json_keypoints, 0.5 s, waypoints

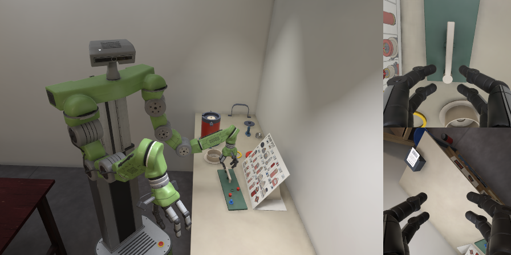R 640 -223 427, 41 -2 -91, -91 7 -41, 64, tips 19 -40 146, 18 40 146, -18 40 146, -18 -40 146. L 372 540 84, 0 1 -100, -67 -74 0, 36, tips 19 26 146, 18 -26 147, -18 -26 146, -18 26 147. Base. Camera 1015 -594 1086, -56 66 -49, 75 66 2
{"right": {"points": [591.0, -221.2, 536.7, 677.9, -225.9, 444.0, 601.4, -220.3, 409.9], "thumb": [19.0, -39.8, 146.5], "index": [18.4, 40.2, 146.2], "middle": [-18.4, 39.8, 146.2], "ring": [-18.4, -40.1, 146.2]}, "left": {"points": [372.3, 539.8, 204.2, 353.6, 519.8, 84.1, 391.0, 561.2, 84.3], "thumb": [18.5, 26.2, 146.5], "index": [18.4, -25.5, 146.6], "middle": [-18.4, -25.8, 146.5], "ring": [-18.4, 26.0, 146.6]}, "base": [0.0, 0.0, 0.000]}

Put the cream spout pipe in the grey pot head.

{"right": {"points": [591.3, -221.4, 536.5, 678.3, -226.0, 443.8, 601.6, -220.4, 409.7], "thumb": [19.0, -40.0, 146.5], "index": [18.4, 39.9, 146.2], "middle": [-18.4, 40.0, 146.2], "ring": [-18.4, -41.2, 146.2]}, "left": {"points": [371.3, 539.7, 170.4, 351.5, 519.5, 50.5, 390.1, 560.0, 50.3], "thumb": [18.5, 26.4, 146.2], "index": [18.4, -25.8, 146.7], "middle": [-18.4, -25.6, 146.6], "ring": [-18.4, 25.6, 146.6]}, "base": [0.0, -0.1, 0.000]}
